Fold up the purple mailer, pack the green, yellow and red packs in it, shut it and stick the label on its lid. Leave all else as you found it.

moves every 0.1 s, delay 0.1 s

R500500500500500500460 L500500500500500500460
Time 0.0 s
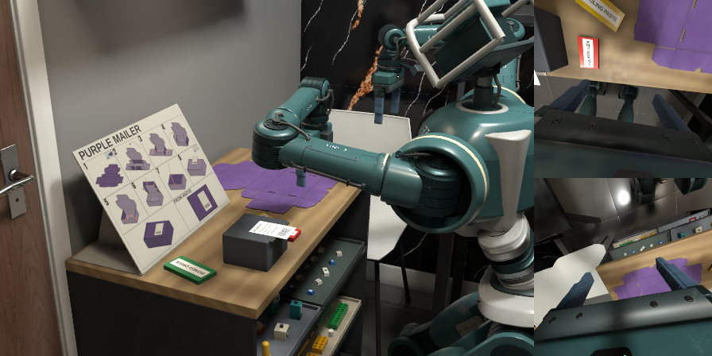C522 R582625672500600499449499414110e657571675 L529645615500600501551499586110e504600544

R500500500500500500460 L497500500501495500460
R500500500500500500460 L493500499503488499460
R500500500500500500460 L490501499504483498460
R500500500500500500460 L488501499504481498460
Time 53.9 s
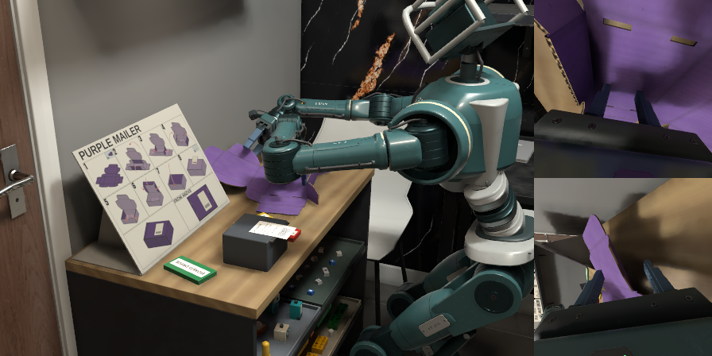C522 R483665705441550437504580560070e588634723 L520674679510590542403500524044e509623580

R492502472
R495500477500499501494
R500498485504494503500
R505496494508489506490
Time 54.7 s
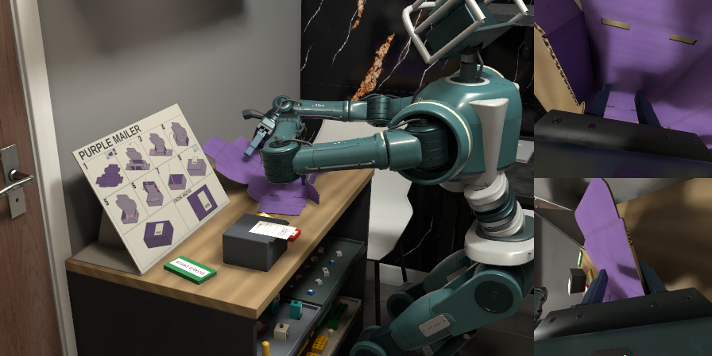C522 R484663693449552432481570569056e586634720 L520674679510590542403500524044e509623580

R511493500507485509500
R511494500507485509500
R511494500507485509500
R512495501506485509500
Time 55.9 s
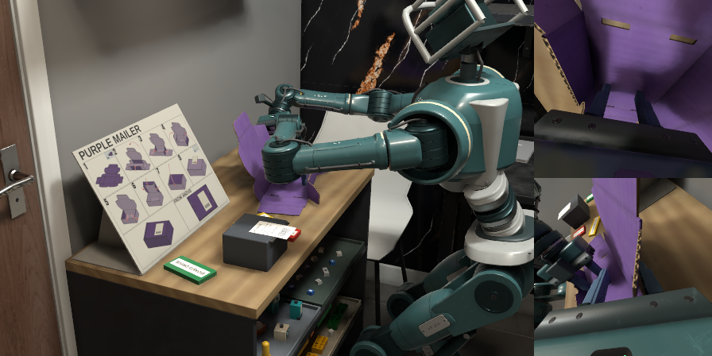C522 R500658693474556421417528548051e587631723 L520674679510590542403500525044e509623580

R515503500503485511500
R516505500503485511500
R516508500504485511500
R515512500504486510484
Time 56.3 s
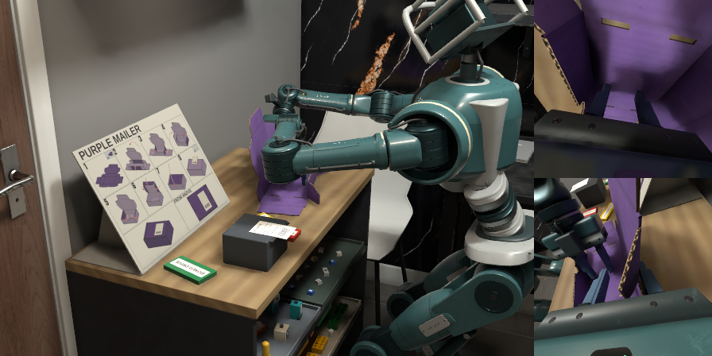C522 R506659693482556419405511529051e589632724 L520674679510590542403500525044e509623580

R510521500502490507500
R506531500501493504500
R502533501
R499526501
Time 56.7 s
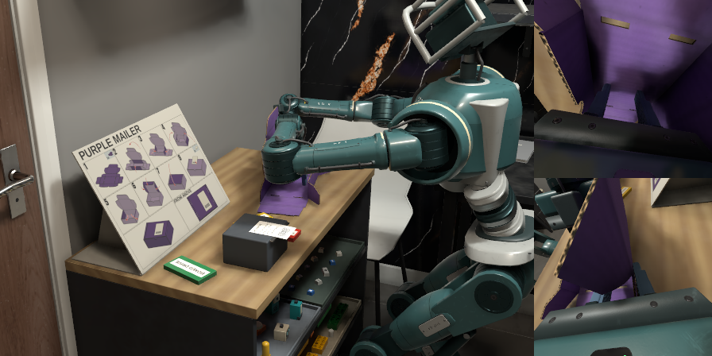C522 R510668693487557419401500516035e591635724 L520674679510590542403500525043e509623580

R499516501
hold
hold
hold
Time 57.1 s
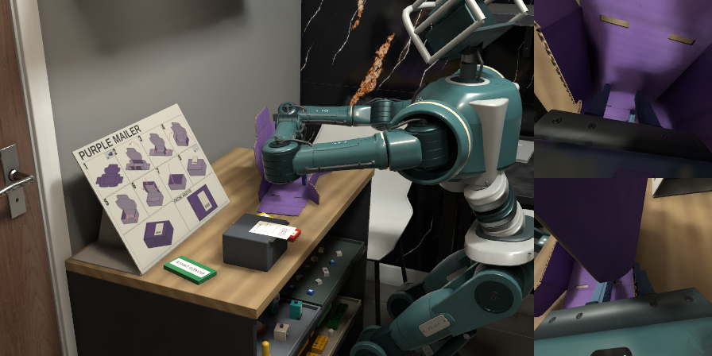C522 R510674693487557419401500516035e590637722 L520674679510590542403500525043e509623580

R494500501500505497465
R489499502499509495500
R491499502499507496500
hold
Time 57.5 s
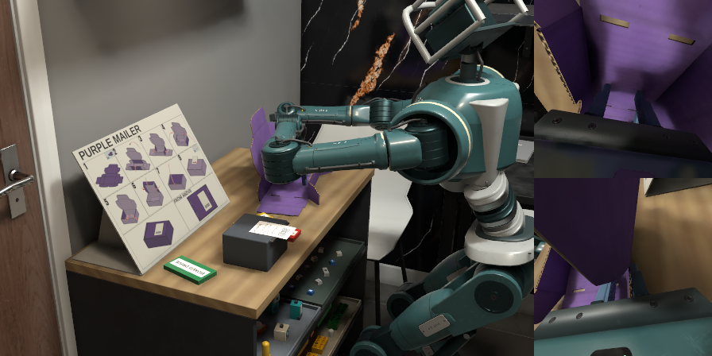C522 R508674693485557419402504521024e589637722 L520674679510590542403500525043e509623580

hold
R499499500500501500500
hold
hold
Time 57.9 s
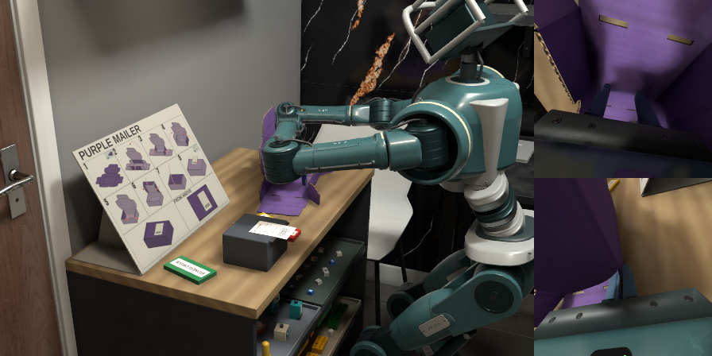C522 R507674694483557420403506524003e589637721 L520674679510590542403500525044e509623580

hold
hold
R499498501
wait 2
R499499501
hold
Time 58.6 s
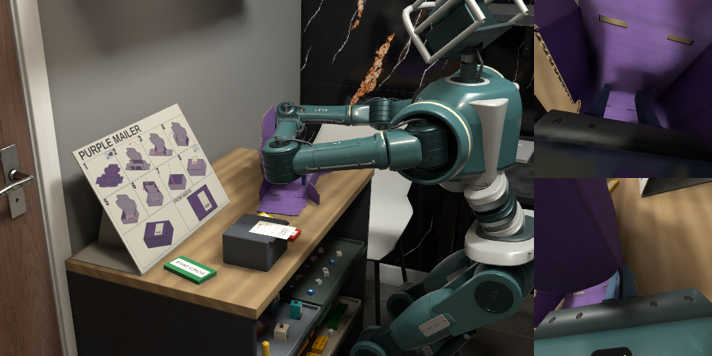C522 R507673694483557420403506524003e589637721 L520674679510590542403499525044e509623580

L501500499499500501500
L501486496494499505500
L502468494489499509518
L502454494488499512500
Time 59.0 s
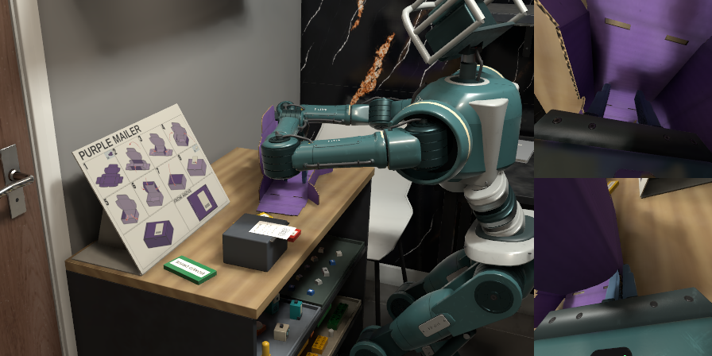C522 R506673694483557420403506524003e588636721 L520670678505593537403496524044e508620582

L501450493487500512500
R501501501500501500500 L499448494489502509500
R503501502500503500500 L496447495491505505500
R505501505500505501500 L495445495492506503500
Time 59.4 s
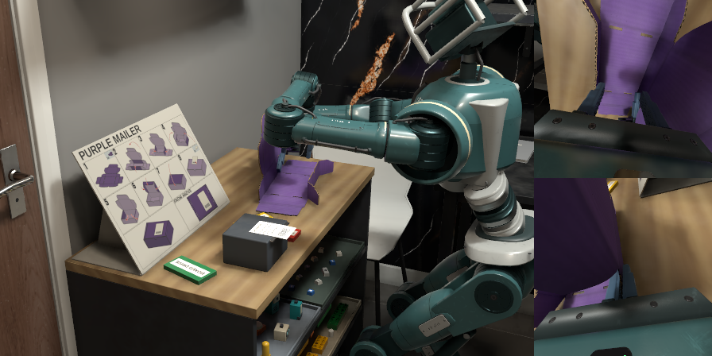C522 R507673694482557420403506526003e589637722 L520648675491597521405485527062e509604589

R506501506500506501500 L494445496492507503500
R506501506500506500500 L494447497492507503500
R506500506500507500500 L491448497493506502500
R507501506500507500500 L479457502495504501500
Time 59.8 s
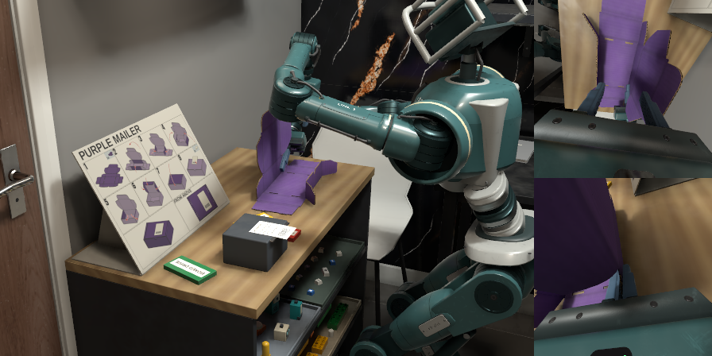C522 R509673696476557422406506533003e596640727 L518627673488599512408485537062e513591594

R506501505500506501500 L467467509497502501500e513478515
R504501504500504501500 L464487513498501501500e512483515
R503500503500503500500 L468501513e508495514
R502502501500502500500 L479506508e504501509
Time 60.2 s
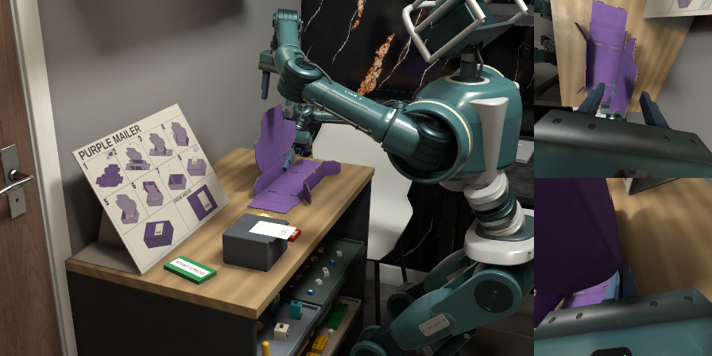C522 R511673699468557424409505542003e602641731 L505613677488599506410486542062e518581600

R501504500
hold
hold
hold
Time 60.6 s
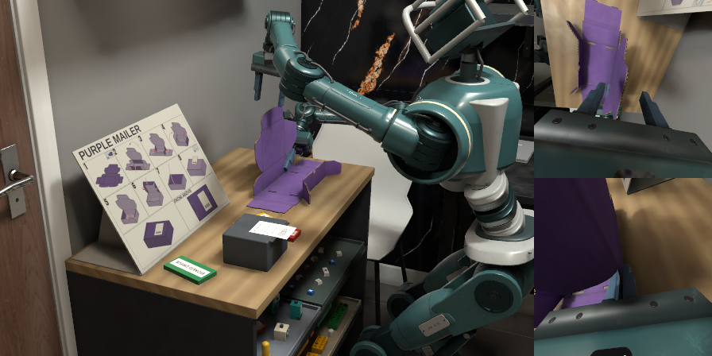C522 R512673699467557425410505543003e604642731 L502614678487599507410486542062e519581603

hold
L500512501
L500523502500500500468
L499529502
L498529502
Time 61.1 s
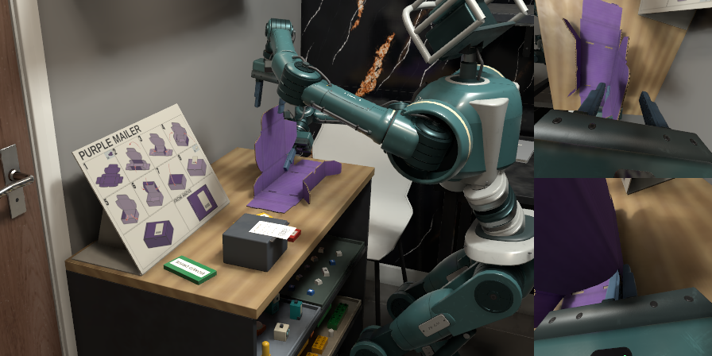C522 R512673699467557425410505543003e604642731 L502621679487599507410486542056e518584602

L498525501
L499520501
L499510501
hold
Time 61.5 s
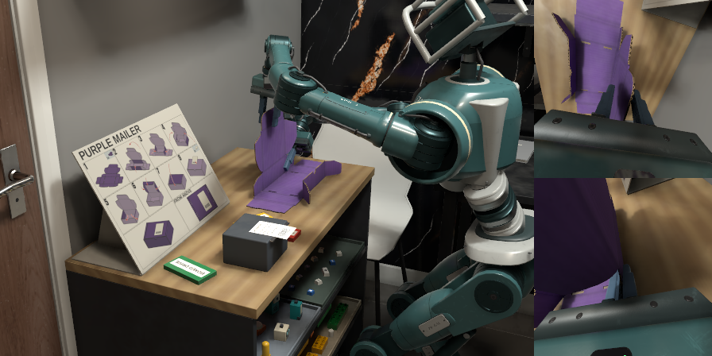C522 R512673699468557425410505543003e604642731 L501631679487599507410486542030e516589601

L500500500
L500500500499500500470
hold
hold
hold
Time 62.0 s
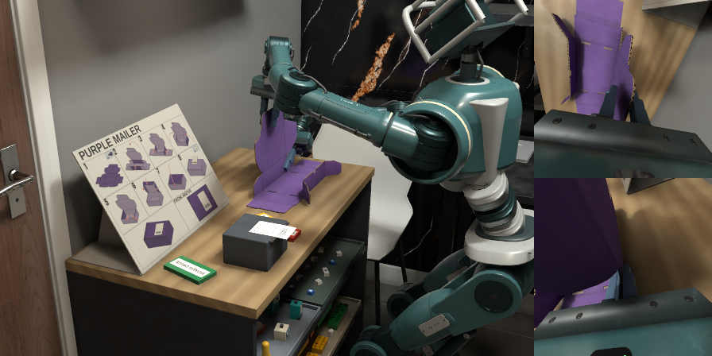C522 R512673699467557425410505543003e604642731 L501631679487599506410486542017e516589602

hold
hold
hold
hold
hold
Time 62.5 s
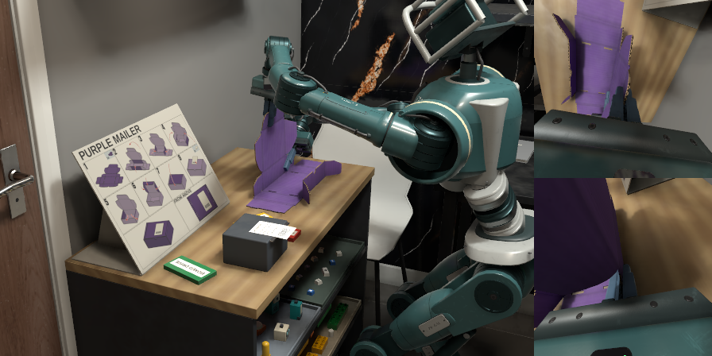C522 R512673699467557425410505543003e604642731 L501631679488599506410486542002e516589602

hold
L489502505501499502500
L479504510502499504500
L471509513503500505500
L467515515504500507500
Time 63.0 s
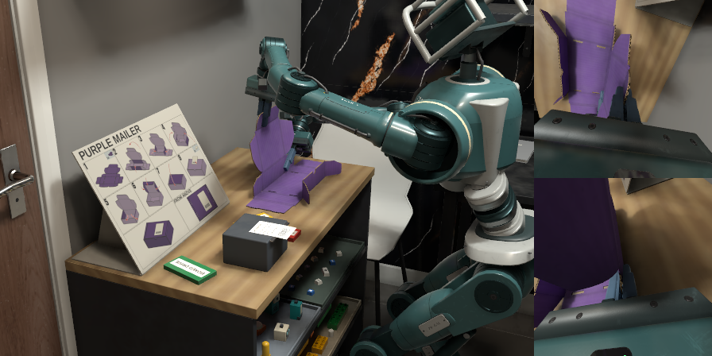C522 R512673699468557425410506543003e604642731 L495632682485599507411483542002e517590604

L466522516504499508500
L468528515504499508500
L472534512504499508500
L477538510504500508500
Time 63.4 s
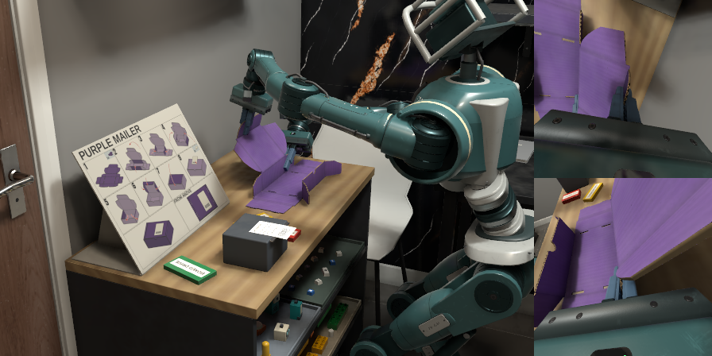C522 R512673699468557425410506543003e604642731 L483639687476596512413474541002e518595609

L483541507503500507500
L488542505503500507500
L495540502503500507500
L499538500503500506500
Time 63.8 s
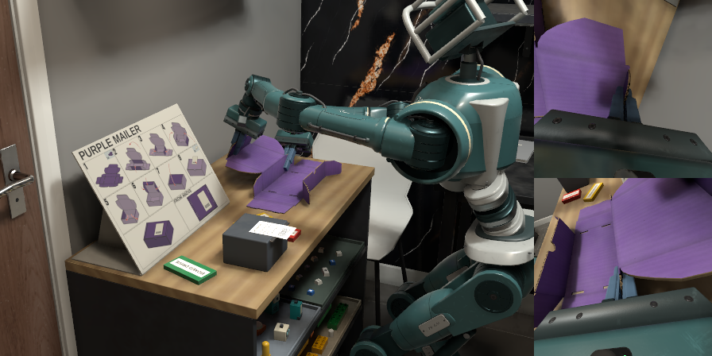C522 R512673699468557425410506543003e604642731 L475657691464592517417461539002e517603610

L503535498502500505500
L505531497502500504500
L504520498501500503500
L502507499
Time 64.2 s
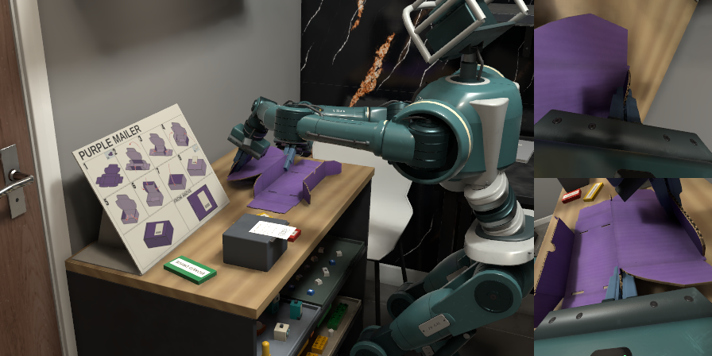C522 R512673699468557425410505543003e604642731 L476670690459589519419455537002e515609607

L498488501499501499500
L496470502498501496520
L499457502497500494500
L504452500497500493500
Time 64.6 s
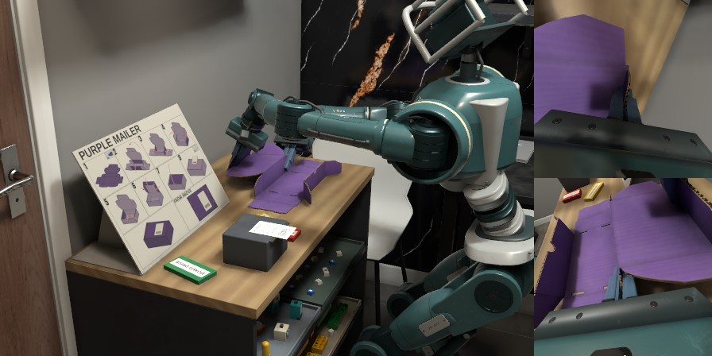C522 R512673699468557425410505542003e604642731 L475662690463591517417459538008e516607608

L510450497497501493500
L514452494498501495500
L515455494499500497500
L513461494
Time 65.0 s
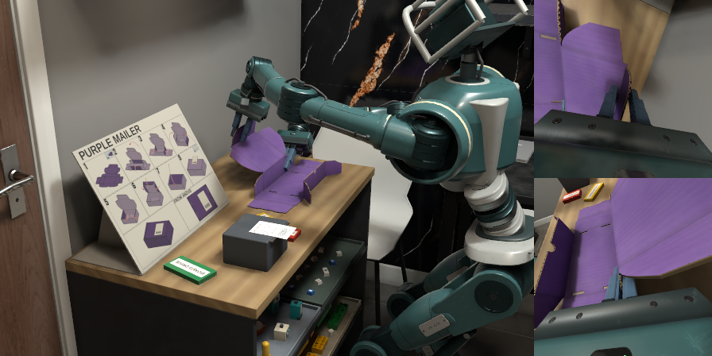C522 R512673699468557425410506543003e604642731 L480641689471595514414467540022e518597609

L507477497499500499500
L502493499
hold
hold
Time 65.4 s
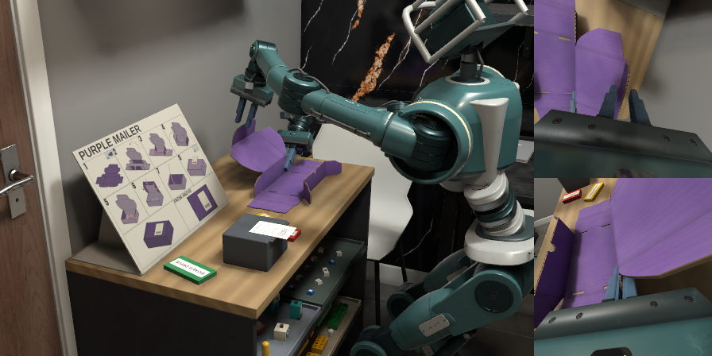C522 R512673699468557425410506543003e604642731 L483633687472595513414469540022e518592608

L495503484501505497478
L491506467502511495500
L488509456504513494500
L491512456504515494500
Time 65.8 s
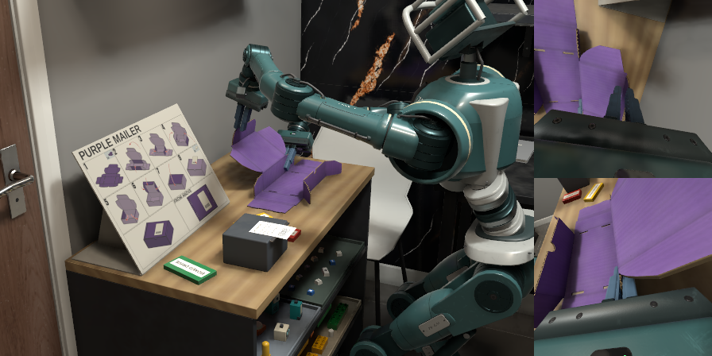C522 R512673699468557425410506543003e604642731 L480634678477596518417471548004e514593599

L497519456505516494500
L502525460505515495500
L505533466505515497500
L506537475504516499500
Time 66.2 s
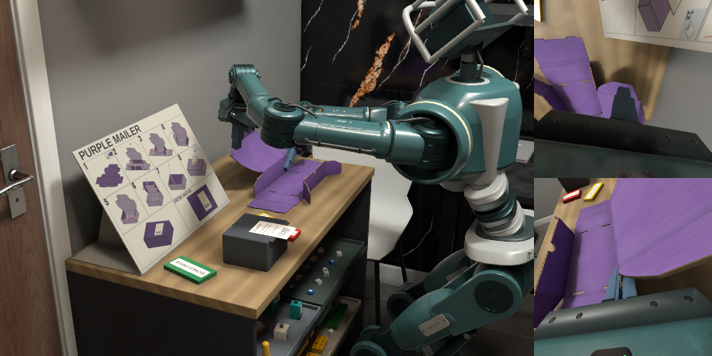C522 R512673699468557425410506543003e604642731 L479643660489595529428472564000e508600576

L504540490503515501500
L502539504502511503500
L502534512501507502500
L503523514
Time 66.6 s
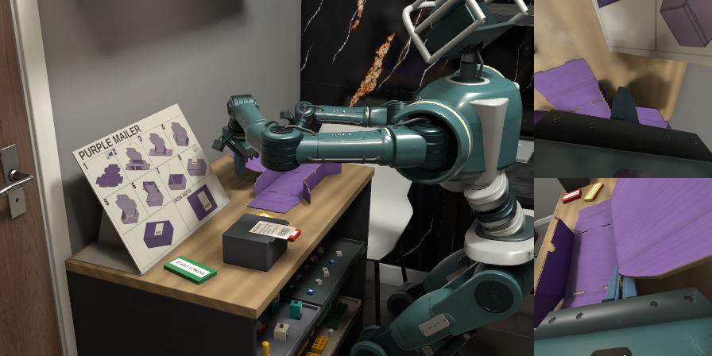C522 R512673699468557425410506543003e604642731 L481658657493594535441468574000e508610566

L504507512500502501500e499498510
L508495509500505502500e499493506
L510485506500509503500
L511482505499513505500
